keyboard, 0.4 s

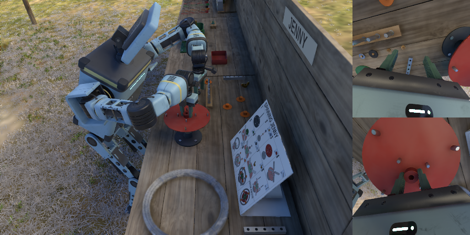R -13 804 1036, 0 100 0, 89 0 -46, 33. L 65 806 1247, 0 100 -1, -50 -1 -87, 68. Base. Camera 1811, -5 62 78, 100 8 0

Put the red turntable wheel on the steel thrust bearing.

R> f23 x33
